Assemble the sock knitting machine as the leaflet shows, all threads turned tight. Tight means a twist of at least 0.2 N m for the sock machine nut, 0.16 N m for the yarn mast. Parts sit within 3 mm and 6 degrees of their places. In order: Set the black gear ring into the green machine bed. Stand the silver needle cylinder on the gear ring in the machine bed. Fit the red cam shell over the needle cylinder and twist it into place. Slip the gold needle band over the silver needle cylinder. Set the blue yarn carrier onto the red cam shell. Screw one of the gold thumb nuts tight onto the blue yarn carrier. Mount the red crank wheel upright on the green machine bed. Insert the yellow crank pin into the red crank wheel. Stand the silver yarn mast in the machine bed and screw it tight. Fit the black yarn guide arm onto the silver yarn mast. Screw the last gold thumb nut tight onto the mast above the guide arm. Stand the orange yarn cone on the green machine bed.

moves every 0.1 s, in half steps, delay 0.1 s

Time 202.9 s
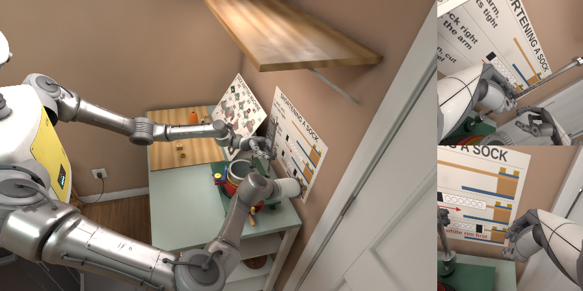C541 R572685401528585545595469500023t515531635i526570636m507570635r489544571e492637300 L558673433543498410410500457005t517462634i526442636m507440635r489453560e424673465

L496492500499500507500t500485495
Lt500485495
Lt500485495
Lt500485495
L495500498t500485495
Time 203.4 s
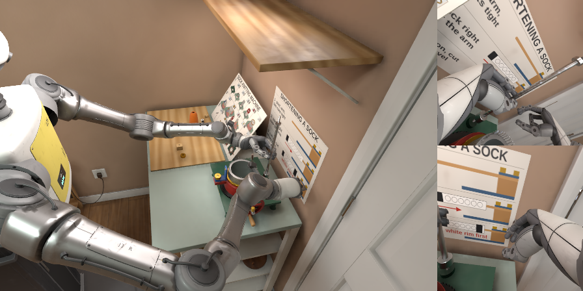C541 R572685401528585545595469500023t515531635i526570636m507570635r489544571e492637300 L558673433543501410410494457004t517462634i526442636m507440635r489453560e424671469

L495506498t500485495
L495510498499500498500t500485495i497509496
L496510500t500485495
L497512499t500485495
L496510500t500485495
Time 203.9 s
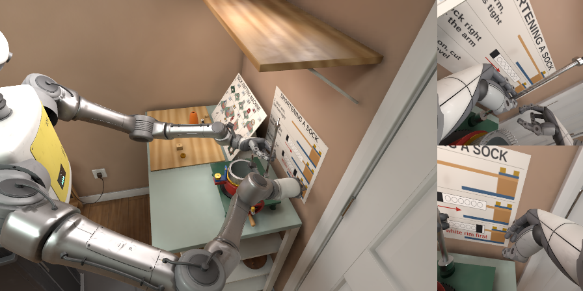C541 R572685401528585545595469500023t515531635i526570636m507570635r489544571e492637300 L558676433543500410410495457004t517462634i526442636m507440635r489453560e424672468

L495506498t500485495
Lt500485495
Lt500485495
Lt500485495
Lt500485495
L496498500t500493498i499504499m500503499
Lt500501500i500501500m500501500
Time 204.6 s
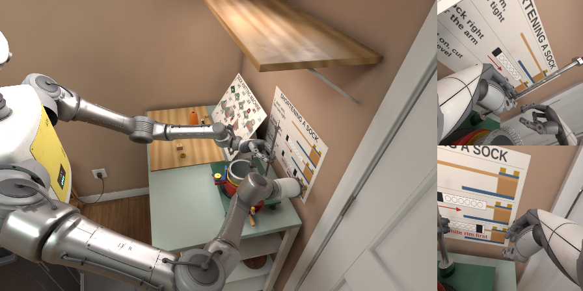C541 R572685401528585545595469500023t515531635i526570636m507570635r489544571e492637300 L558678433543500410410495457005t517462634i526441636m507440636r489453560e424672466

Li500499500m500499500
hold
Lt500501500i500499500m500499500
Li500499500m500499500
Lt499505500i500495500m500495500
Lt499507499i500490499m500492499r500502505
Lt498509500i500488500m500489500
Lt499506500i500491500r500501506
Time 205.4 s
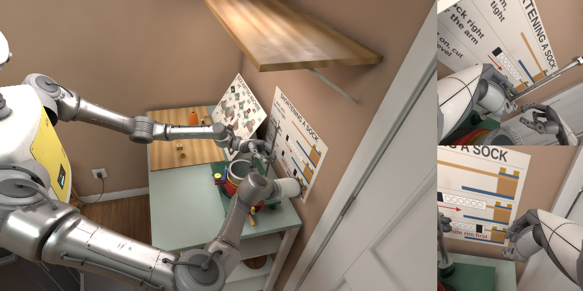C541 R572685401528585545595469500023t515531635i526570636m507570635r489544571e492637300 L558678433543500410410495457020t515468634i526433635m507432635r489454563e424672466

Lt500502500m500496500r500501506
Lr500501505
Lr500501504
Lr500501502
L491496512
L480496531
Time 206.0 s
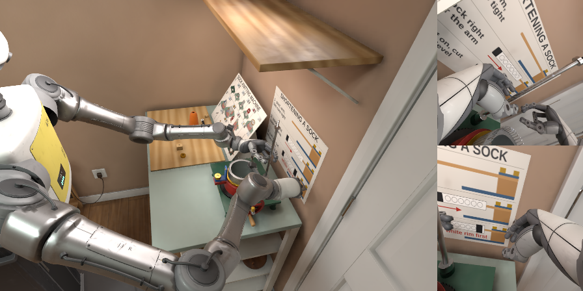C541 R572685401528585545595469500023t515531635i526570636m507570635r489544571e492637300 L558678433543500410410495457029t515472634i526426636m507426635r489456571e424672466

L472498549
L470498557
L475498546
L485496522
L493496504
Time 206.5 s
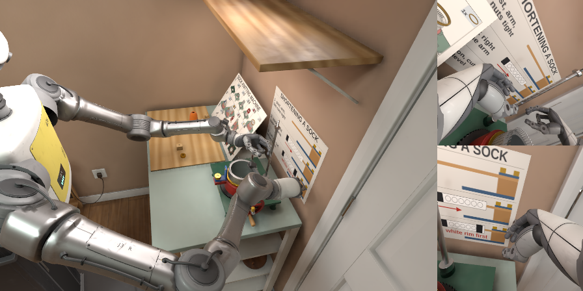C541 R572685401528585545595469500023t515531635i526570636m507570635r489544571e492637300 L553678444543500410410495457029t515472634i526426636m507426635r489457571e419674472

hold
hold
Re498514508
Re489542508
Re481564510
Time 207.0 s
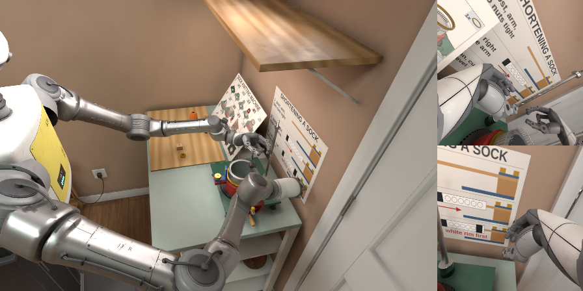C541 R572685401528585545595469500023t515531635i526570636m507570635r489544571e492638300 L552678444543500410410495457029t515472634i526426636m507426635r489457571e419674473

R497500499e476572515
Re473574521
Re471574527
Re470572532
Re472560533
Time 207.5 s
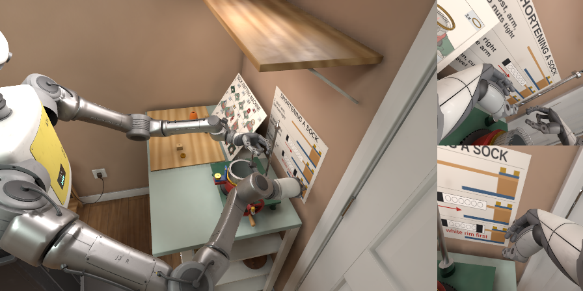C541 R572685401528585545595469500023t515531635i526570636m507570635r489544571e486655302 L552678444543500410410495457029t515472634i526426636m507426635r489457571e419674473

hold
hold
hold
hold
R496462505497496499500t500497500i500503500m500503500
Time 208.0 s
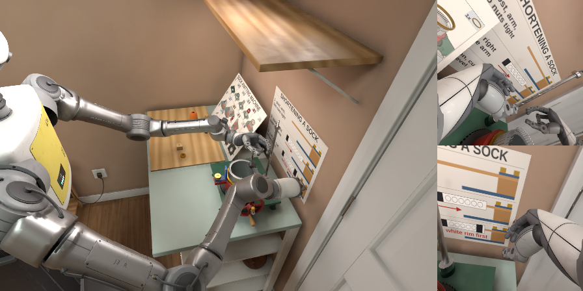C541 R572685401528585545595469500023t515531635i526570636m507570635r489544571e482662306 L552678444543500410410495457029t515472634i526426636m507426635r489457571e419674473

R492424511494490501500t499495500i500505500m500505500
R492392515493486499500
R489382517491486500500
R490376519491486500500
R490376519491484500500e537412510
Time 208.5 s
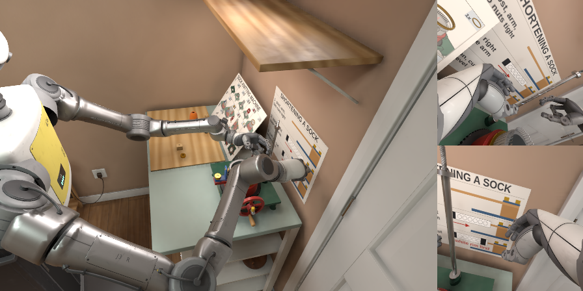C541 R570664404524587542595469510032t515526635i526575636m507575635r489544571e488651305 L552678444543500410410495457029t515472634i526426636m507426635r489457571e419674473

R492378518491484500500e534408513
R491378516491484500500
R490378519490484499500
R488382525488480499500
R482406539481468499500
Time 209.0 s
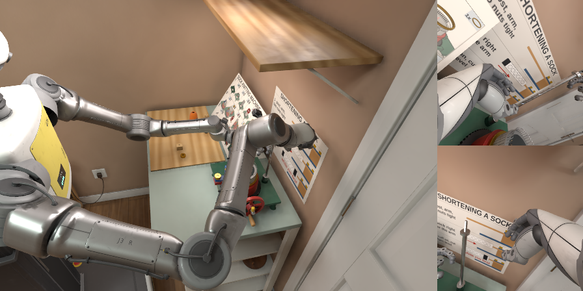C541 R568636408519590538592470524033t515526635i526575636m507575635r489544571e496629307 L552678444543500410410495457029t515472634i526426636m507426635r489457571e419674473

R476436552475456500500
R473470560472450499500
R471490561472450499500
R473504560472450499500
R472508558472450499500
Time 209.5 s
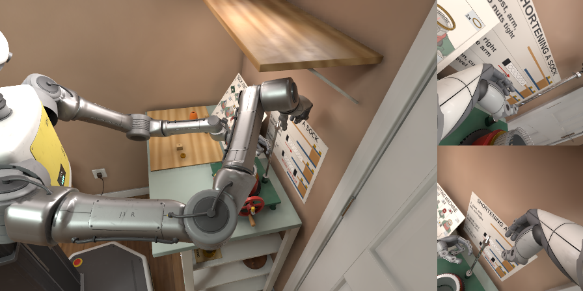C541 R562623422507597521573481565033t515526635i526575636m507575635r489544571e499612319 L552678444543500410410495457029t515472634i526426636m507426635r489457571e419674473

R474512553476456497500
R477512542480466497500
R486506521488482499500
R494500506
hold
